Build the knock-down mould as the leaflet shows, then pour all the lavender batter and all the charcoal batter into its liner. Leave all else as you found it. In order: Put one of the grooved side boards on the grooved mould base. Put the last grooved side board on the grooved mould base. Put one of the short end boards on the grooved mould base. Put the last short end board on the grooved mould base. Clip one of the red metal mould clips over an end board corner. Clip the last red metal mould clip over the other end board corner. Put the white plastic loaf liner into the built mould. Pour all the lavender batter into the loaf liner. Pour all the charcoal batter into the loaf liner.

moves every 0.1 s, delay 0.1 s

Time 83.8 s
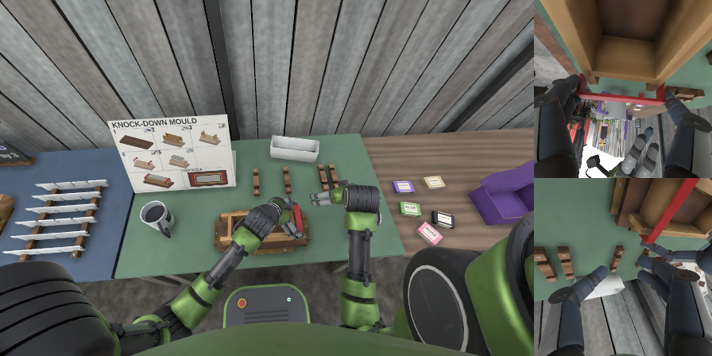C558 R548679341451581533417470453040t500471646i512528646m488528646e552653232 L528693325561579503492502600109t500562646i512436647m488436647e440654240

R488500490504478489500
R488500490504477489500
R489499490504477489500
R489499490504477488500
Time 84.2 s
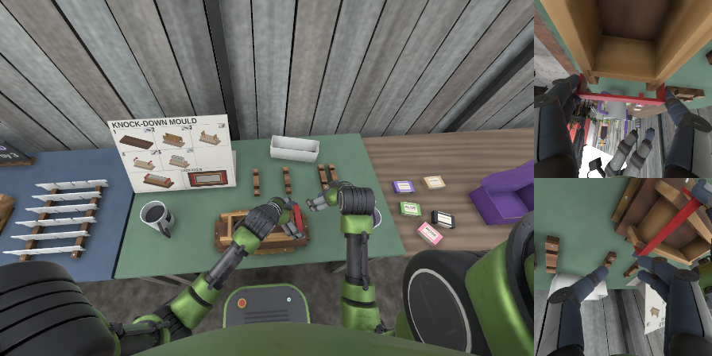C558 R544679338455586525428482432040t500471646i512528646m488528646e553652229 L528693325561579503492502600109t500562646i512436647m488436647e440654240

R488500491504477488500
R487501490504478489500
R484504491504479490500
R480508492503485492500
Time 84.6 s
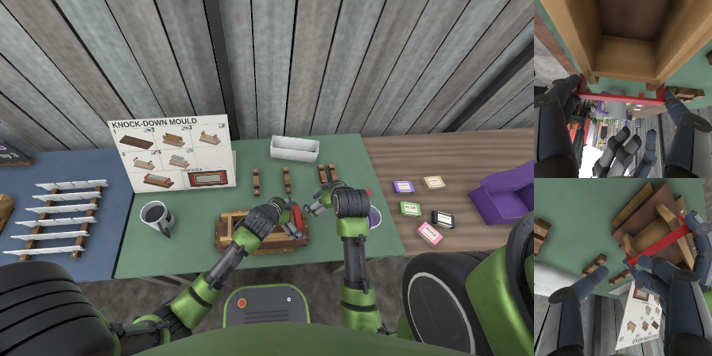C558 R541679335462591518446494416040t500471646i512528646m488528646e555652228 L528693325561579503492502600109t500562646i512436647m488436647e440654240

R476513493502490495500
R475515495
R478515496 Lt500463500i500533502
R485510498
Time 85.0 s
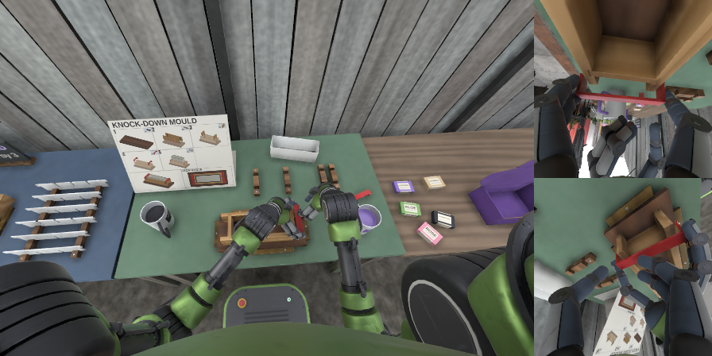C558 R534683333466593515459499409040t500471646i512528646m488528646e558651226 L528693325561579503492502600109t500562646i512436647m488436647e440654240

hold
R497501499
hold
hold
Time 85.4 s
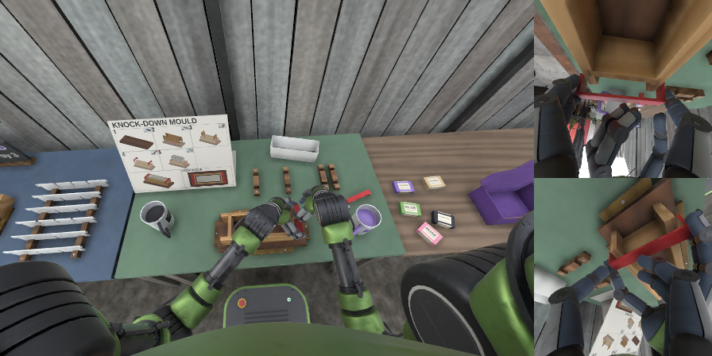C558 R530686333466593515459500409040t500471646i512528646m488528646e559651226 L528693325561579503492502600109t500562646i512436647m488436647e440654240

R498504498501500500500 L499500501501501498500
R498508498 L497501504502501496500
R498510498 L497503505
R499510498 L497504505501500497500
R500512499 L498506506
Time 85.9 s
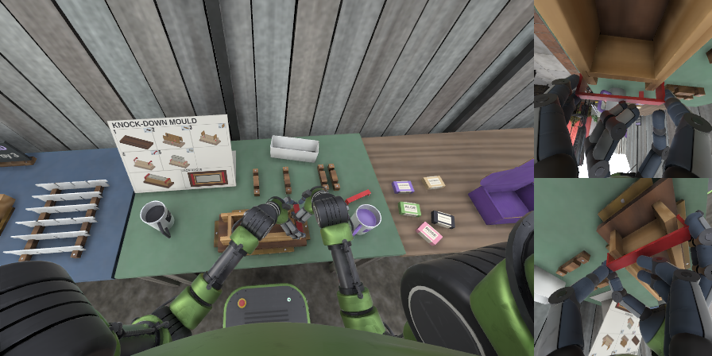C558 R530687334465593516459500409039t500471646i512527645m488528646e559651226 L528694326564577503493501600109t500562646i512435647m488436647e440654240

R500514500i500502502 L498507507i500535502m500536501
Ri500503503
Ri500504504 L498505506501500500500
Ri500505504 Lt500467499i500538502m500539501
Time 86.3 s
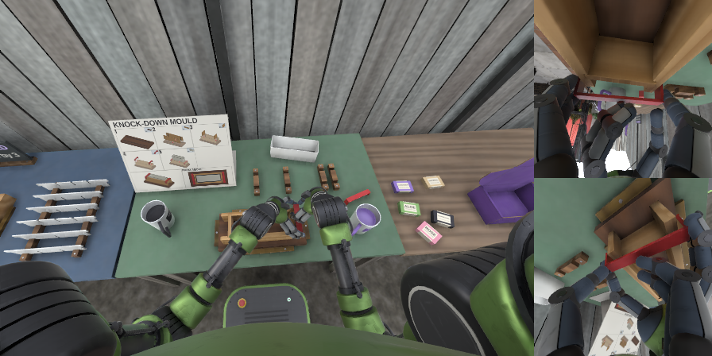C558 R529688334465592516459500409039t500471646i512525644m488528646e560651227 L528695328565576503493502600109t500560646i512433646m488434646e440654241

L498503505
Ri500506505
hold
R501511501i500507505 L498503506
R501514502 L498505507
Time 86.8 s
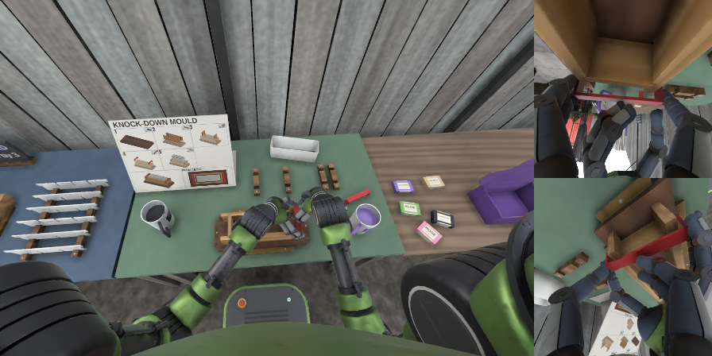C558 R529688334465592515459500409039t500471646i512526646m488528646e559651227 L528695328565576503493501600109t500559646i512433646m488433646e440654241

R501517502 L498507508501500500500
R500518501i500507503 L498508508
R500519501i500508503 L498508508
R501519501 L498508508
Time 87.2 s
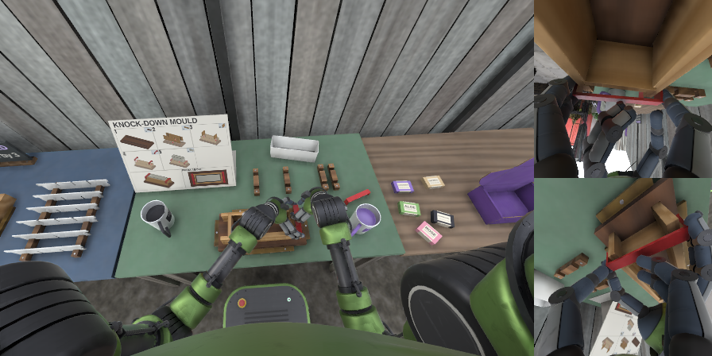C558 R529690335465592515459499409039t500471646i512527646m488528646e559651228 L528697328566575503493501600109t500559646i512432646m488433646e440654241

R501518501 L499507508t500469500i500540503m500541502
R501516500
Ri500509503 L499503507
Ri500509504
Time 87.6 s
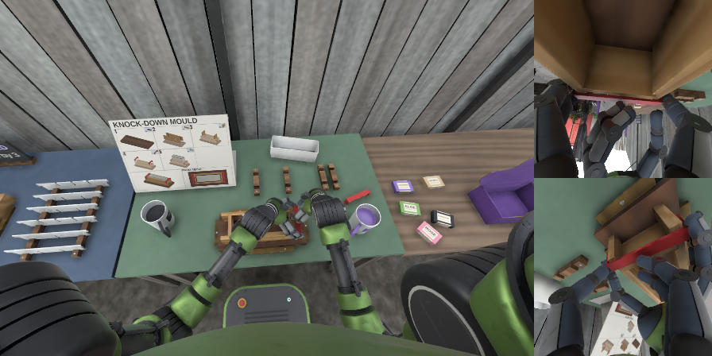C558 R529691335465592515459500409039t500471646i512527646m488528646e559651228 L528699329566575503493501600109t500558646i512432646m488432646e440654241

Ri500510504 L499502507500500500500
hold
Ri500511504
R501513500 Lt500465499i500534503m500536502
Ri500512504
R501514500 L499504507
R501515500i500512504 L499505507
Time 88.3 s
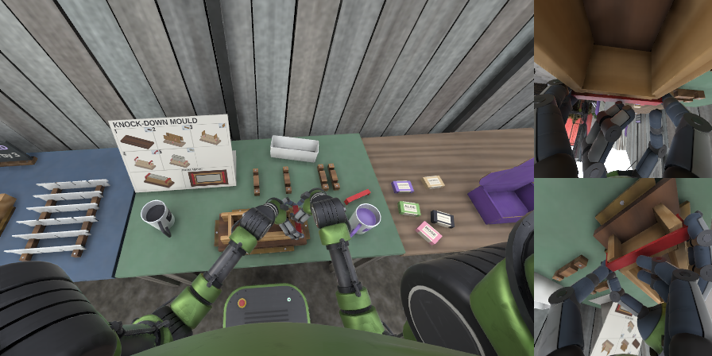C558 R529692335465592515459500409039t500471646i512527646m488528646e559651228 L528699329566575504493500600109t500557646i512430645m488431645e440654241

Ri500512504 Lt500467500i500537504m500539503
Ri500513504
hold
L499505506
Ri500514505 Lt500467499i500536504m500538503
hold
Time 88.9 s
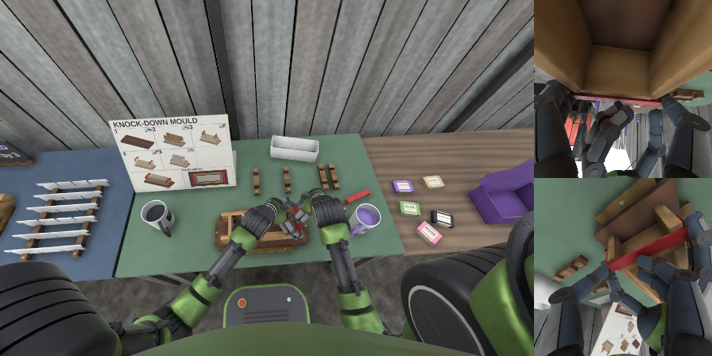C558 R529692335465592515459499409039t500471646i512527646m488528646e559651228 L528699330566575504493500600109t500556646i512430645m488430645e440654242

R501514501 L499504506499500500500
R501514503i500515505 L499503506
R501514504 L499502506
R500514503
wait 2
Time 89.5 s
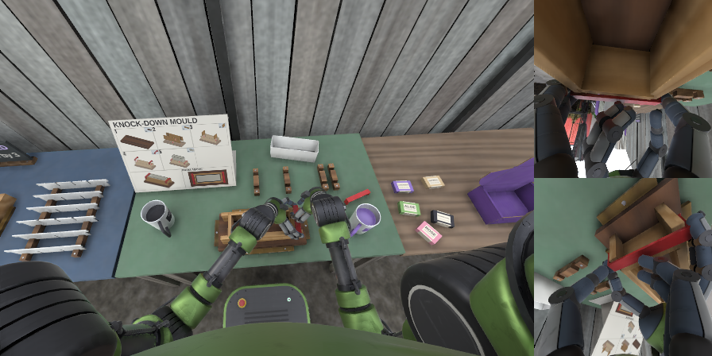C558 R530691336465593515459499409041t500471646i512529646m488528646e559652229 L528699330566575504493500600109t500556646i512430645m488430645e440654242

hold
R500514498 L499502502499500501500
R500513496i500512504 L500502498499500502500
R500511496 L500501496
R500507497i500512504 L500500494499500502500
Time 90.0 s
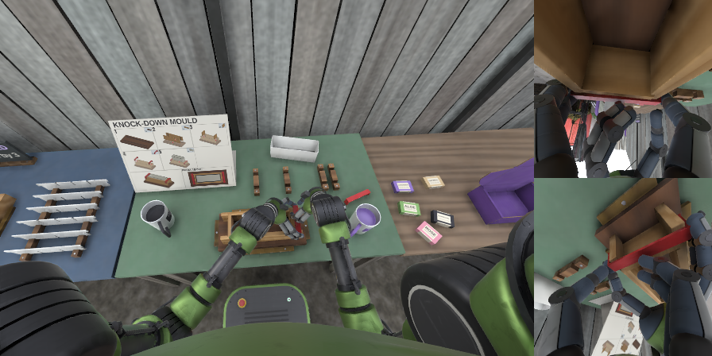C558 R529691335465593515459499409040t500471646i512529646m488528646e559651228 L528699329566575505493500600109t500557646i512430645m488431645e440654241

R500503497 L500500494
R500499497 L500499494
R499496498i500510503 L500498496499500501500i500532503m500534502
R499494498 L500497497
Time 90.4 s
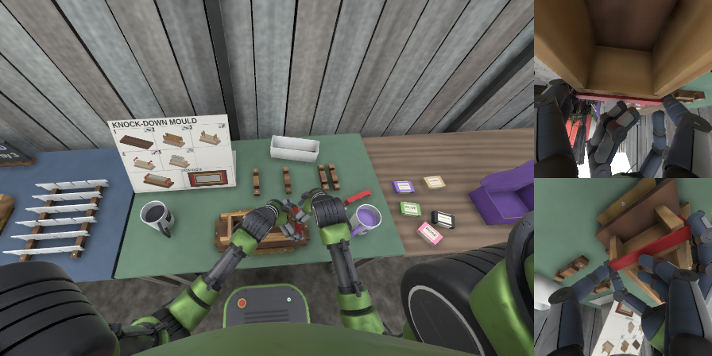C558 R530691334466593514459499409042t500471646i512532649m488528646e559651226 L527698326564576504493500600109t500559646i512433646m488434646e439654239

R499494498i500505501 L500496498
R500494498i500497499 L500496498
Ri500491497
Ri500490497
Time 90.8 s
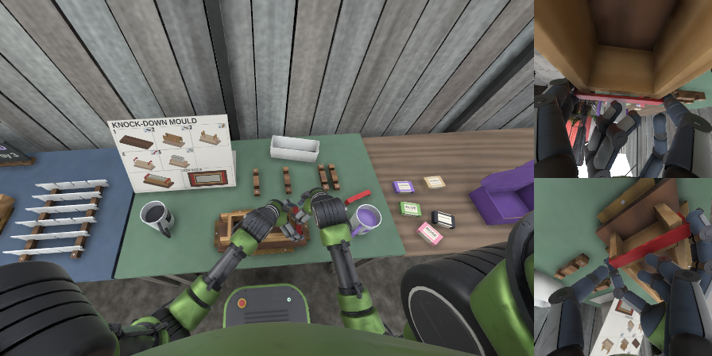C558 R529689333466593515459500409045t500471646i512538650m488528646e560651225 L527698326564577504493501600109t500560646i512433646m488434646e439654239

Ri500493497 Li500530503m500532502
hold
hold
R500507499 L500500499
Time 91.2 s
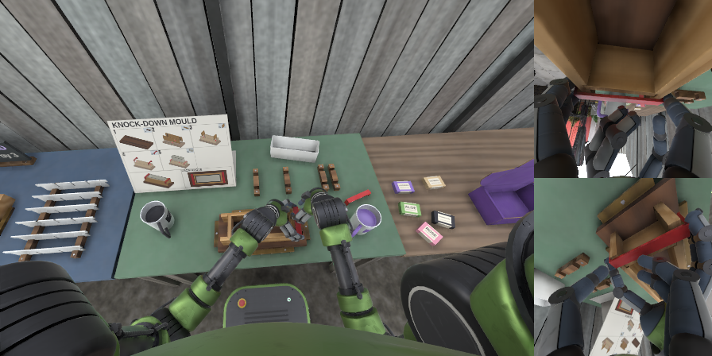C558 R530689333466593516459500409040t500471646i512528647m488528646e560651225 L528698326564577504493501600109t500560646i512433646m488434646e439654239

R500513499 L500502501500500499500
R500516500 L500503503
R500514502 L499504505500500498500
R500512504i500500501 L499503507
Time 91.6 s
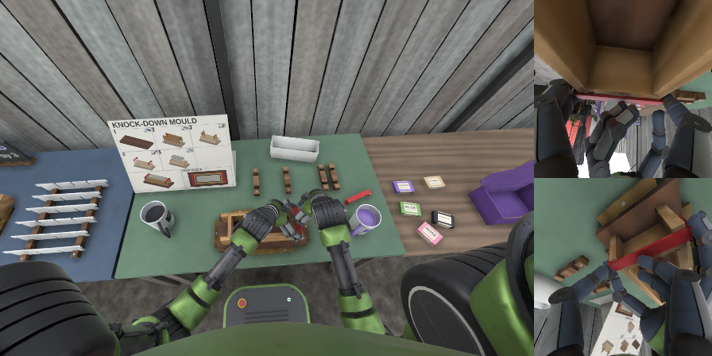C558 R530692334466593516459500409040t500471646i512528645m488528646e560651225 L528698326564577504493501600109t500559646i512433646m488434646e439654239

R500513506 L499504508500500498500t500462499
R500513508i500500503 L499504509
R500513510 L499504509500500499500
L499504509
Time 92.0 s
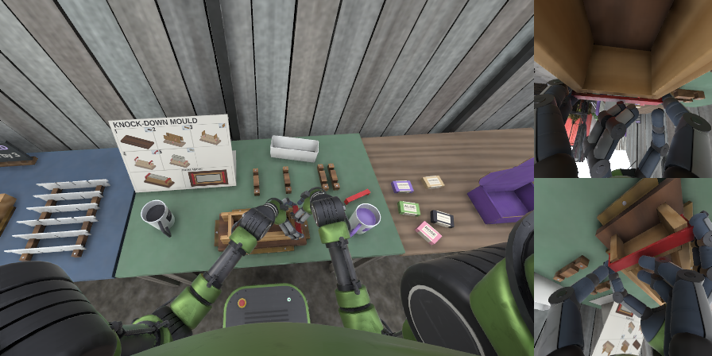C558 R530692337465593515459499409041t500471646i512530644m488528646e559652229 L528699329566575504493501600109t500558646i512431645m488432645e440654242

Ri500498504 L499504507
Ri500496504 Lt500465499i500534504m500536503
Ri500495505
Ri500494505
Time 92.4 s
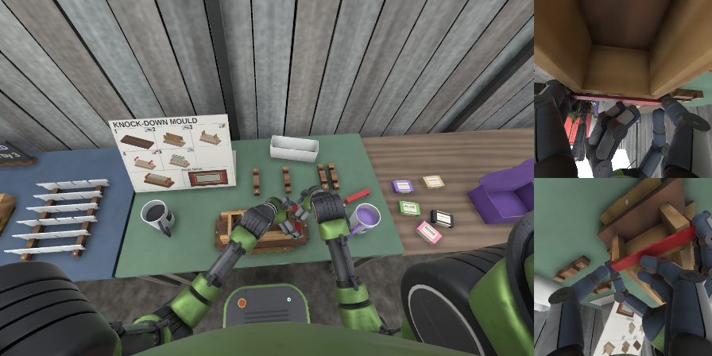C558 R530692338465593514460498409042t500471646i512532645m488528646e558652231 L527699330566575504493501600109t500556647i512430645m488431645e440654242

Ri500493505
R499509501i500493504 L500502501500500501500t500483501i500517504m500519504
R499501497i500492503 L500500494499500502500t500499500i500500501m500500501
R500492494 L501499491499500503500t500501500i500498500m500499500
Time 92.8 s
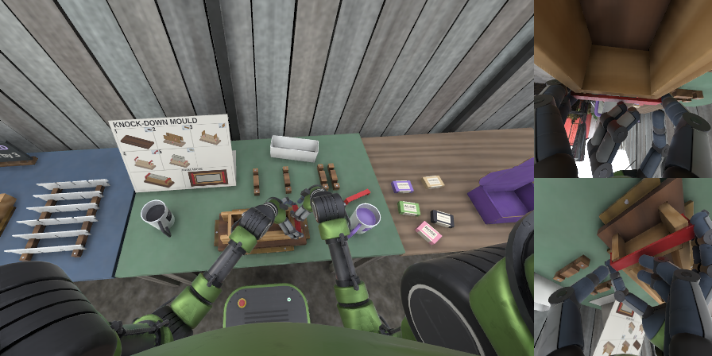C558 R530691337465593513460498409041t500471646i512530647m488528646e558652231 L527699330566575505493500600110t500557647i512430645m488430645e440654242

R499482495 Lt500502500i500497500m500497500
R499479497i500495500 L500499494t500503501i500496500m500496500
R499482497i500501498 Lt500510501i500495500m500493500
Ri500504498 L500499496t500513500i500498501m500497501
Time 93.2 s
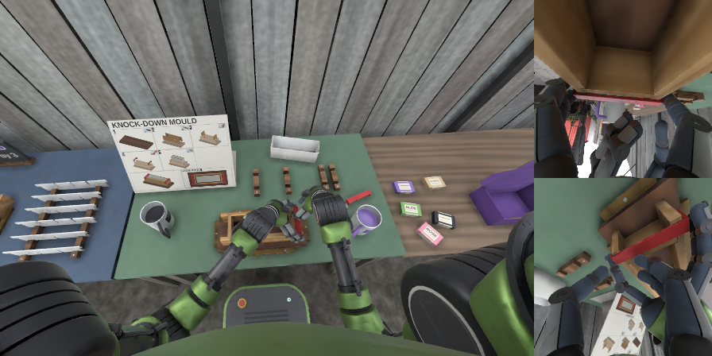C558 R530687334466593515459500409038t500471646i512524649m488528646e559651226 L527698326564577504492501600119t500562646i512426645m488426645e439654238

Ri500504498 Lt500515498i500501501
Ri500503499 Lt500509498m500502502
Lt500502499i500502501m500502501
R500500500 Lm500502501
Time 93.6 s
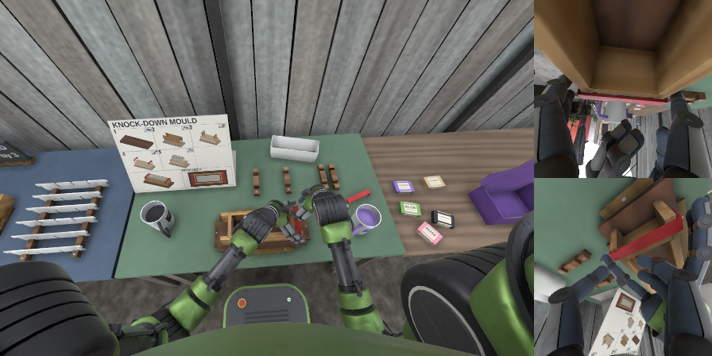C558 R530685334466593516459500409040t500471646i512527647m488528646e559651227 L528698326564577504493501600126t500577645i512425646m488424646e439654239

hold
Lt500499500
R501500499 L500500499
hold
R500500500
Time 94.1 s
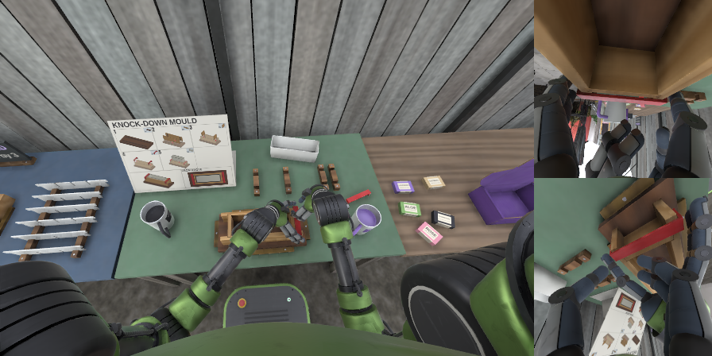C558 R530685334466593516459500409040t500471646i512528647m488528646e559651227 L528698326564577504493501600126t500575645i512426646m488426646e439654239

hold
hold
R501496499t500492500i500508500m500508500 L500492499
R502492498t500484500i500517500m500517500 L498482499
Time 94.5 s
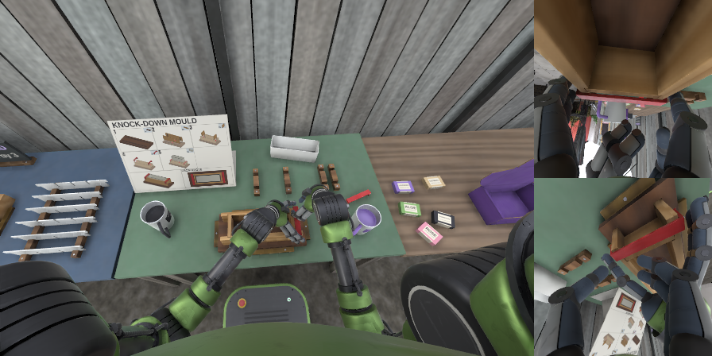C558 R530685334466593516459500409042t500470646i512529647m488528646e559651227 L528698326564577504493501600126t500575645i512426646m488426646e439654239

R504485497t500476500i500524500m500524500 L492470499500499501500
R506479497t500473500i500528500m500528500 L482464500500497501500
R510473497500501499500t500472500i500528500m500529500 L464469500499493502500
R514470498499502499500t500477499i500521500m500521500 L446477500498489504500
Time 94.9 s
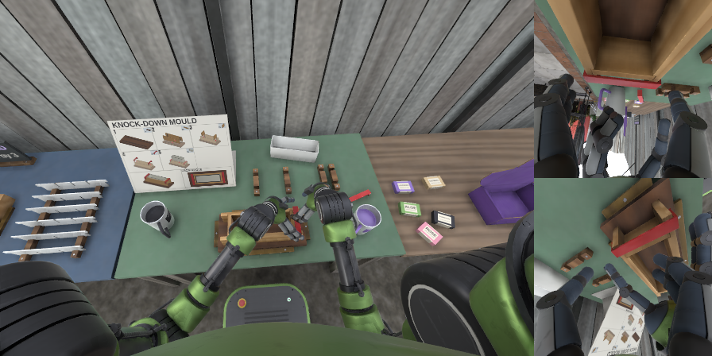C558 R531681334466593516459500409092t500445646i512554648m488554647e559651227 L524690326563577505491501600126t500575645i512426646m488426646e438654238

R521480503497506497500t500485499i500515499m500514500 L433484499497486505500
R528494508496509495500i500508499m500508499 L428487499497485505500
R533507512494511494500t500497500 L427488499497485505500
R536514514494512493500 L427488499497485505500
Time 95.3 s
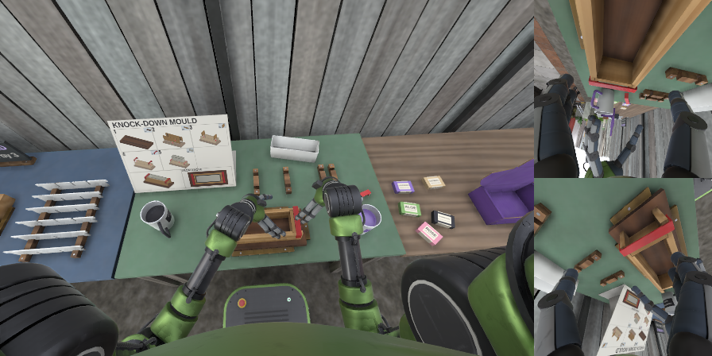C558 R540676336471595515452499412126t500425645i512574647m488573647e556653232 L501684327558581512474504597126t500575645i512426646m488426646e435652227

R537516515494512493500 L427488499497484506500
R537517516494512493500 L426488498497484506500
R537516515494512493500 L426488498497483506500
R537516515494512493500 L426488498497483506500
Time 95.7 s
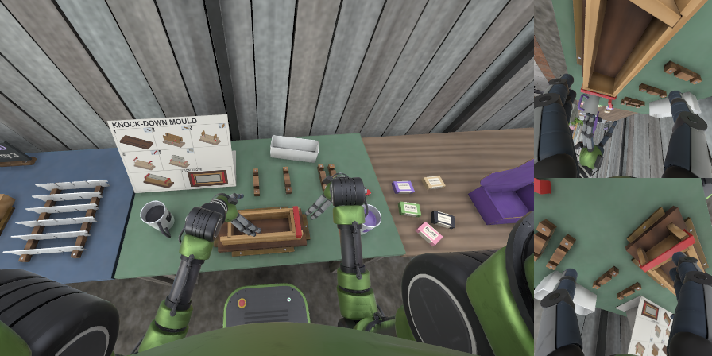C558 R550681340478597512442497419126t500425646i512574647m488574646e555653237 L480680327551584518460505591126t500575645i512426646m488426646e436651220

R537516515494512493500 L427488498497483506500
R538516515494513493500 L427488498497484507500
R538516515493513493500 L426488497497484507500
R538516515493512493500 L426488497497483507500
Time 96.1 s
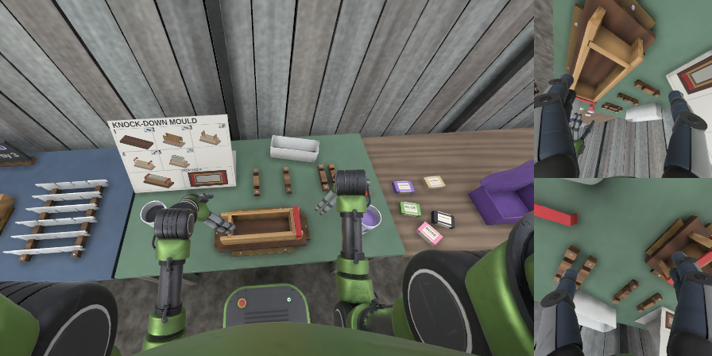C558 R563686345486599507431496428126t500425646i512574647m488574646e554654245 L457677327542587524444505582126t500575645i512426646m488426646e443650215

R538516515494512493500 L426488497497483506500
R538515515494512493500 L426488497497483506500
R538515514494512493500 L428488497498484506500
R538515514494512493500 L432488497498485506500
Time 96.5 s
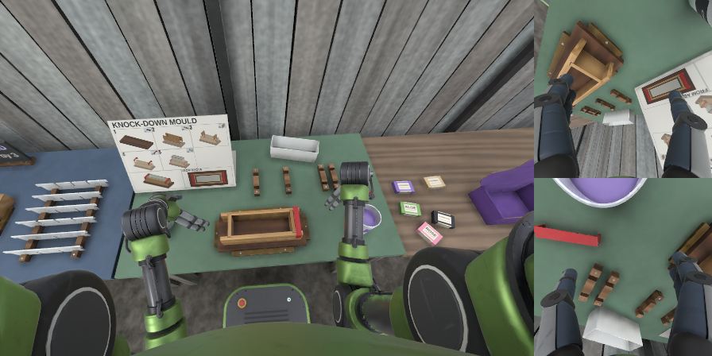C558 R575691350494600501422496438126t500425646i512574647m488574646e554655254 L433673326532590528429503571126t500575645i512426646m488426646e451651219

R538515514494512493500 L444490497498488505500
R539514513494512493500 L458493497498491504500
R538514513494512493500 L474496498499494503500
R537514512494511494500
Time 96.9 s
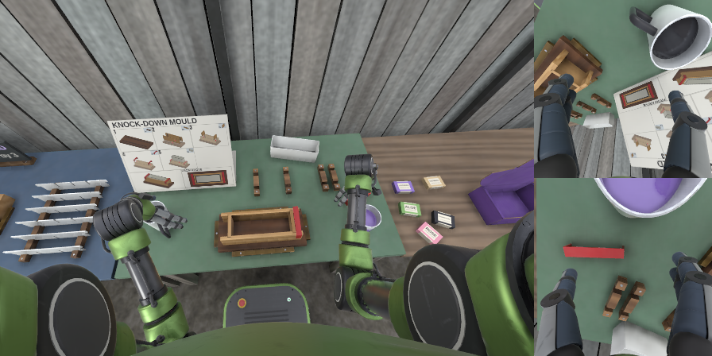C558 R588696354501600494414498449126t500425646i512574647m488574646e556654263 L416670325524592530421501561126t500575645i512426646m488426646e453653227

R531515510495509495500
R523515507497507496500
R514515503498504497500
R507513501
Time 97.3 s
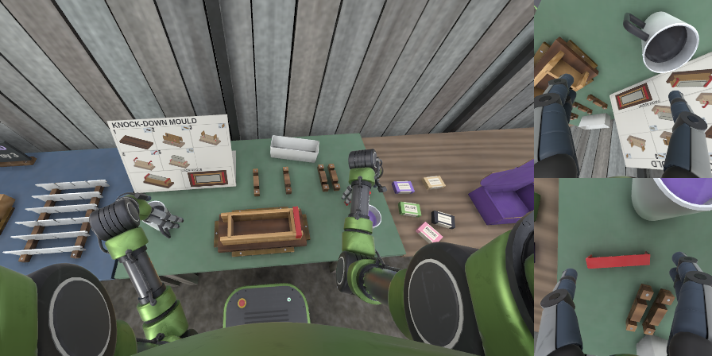C558 R597701357505599488409500458126t500425646i512574647m488574646e559652272 L414670325522593530419500559126t500575645i512426646m488426646e452653228

R503508500500501499500
hold
hold
L500499499
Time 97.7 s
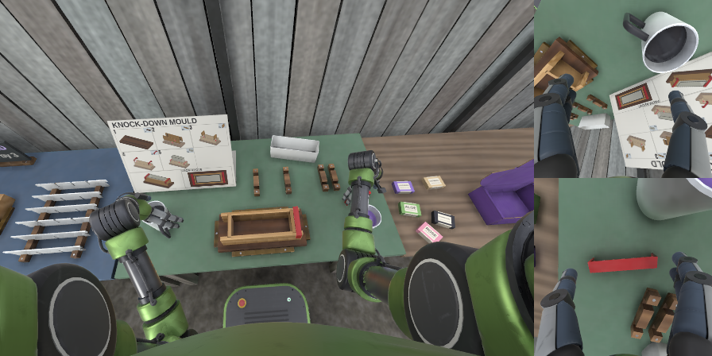C558 R599704358506599488409501460126t500425646i512574647m488574646e559652273 L414670325522593530419500559126t500575645i512426646m488426646e452653228

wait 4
R499499499
hold
hold
R500504499
R500510500
R500517500
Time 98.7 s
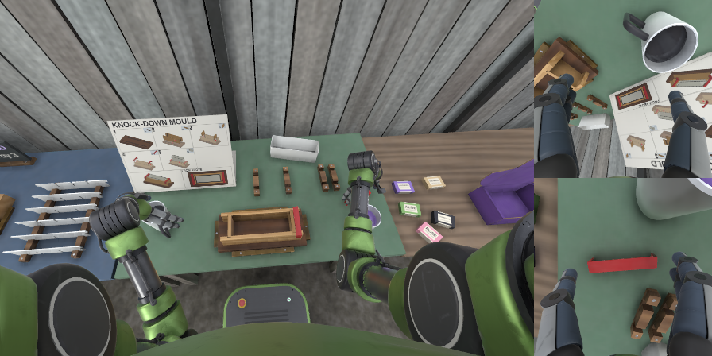C558 R599705358506599488409501460126t500425646i512574647m488574646e559652273 L414670325522593530419500559126t500575645i512426646m488426646e452653228

R500522500
R500521500
R500517499
R500510499
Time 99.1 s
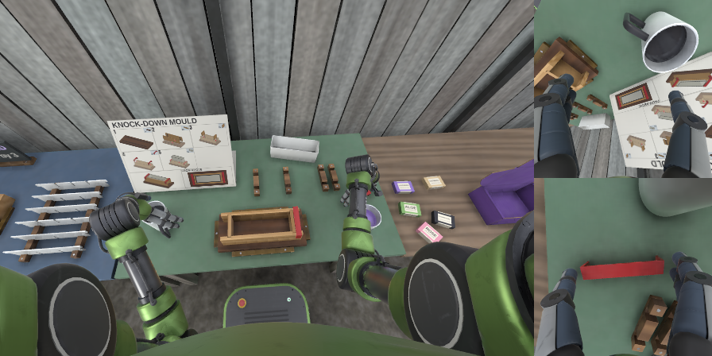C558 R599711358506599487409500460126t500425646i512574647m488574646e559652273 L414670325522593530419500559126t500575645i512426646m488426646e452653228

hold
hold
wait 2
Rt500505500i500495500m500494500
hold
